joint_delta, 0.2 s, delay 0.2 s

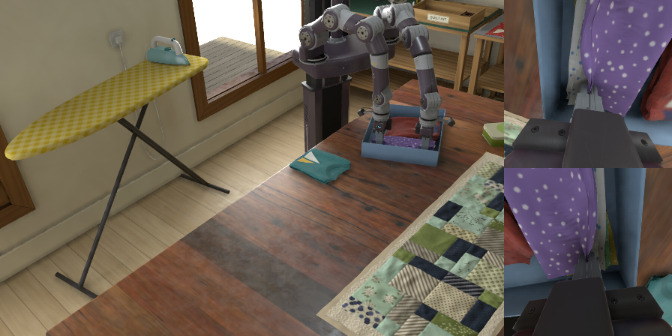R joints -19 52 32 87 0 9 -25, 409 -69 42, 1 0 -100, 70 -71 0, 4. L joints -15 70 22 50 0 37 -120, 545 59 41, 1 0 -100, -70 71 0, 5. Torso joints 825. Base. Camera 1914 -1225 1214, -78 29 -56, 40 91 -9

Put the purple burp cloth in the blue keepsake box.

R501503500498498498501501 L499504499497500498500502 B500500500
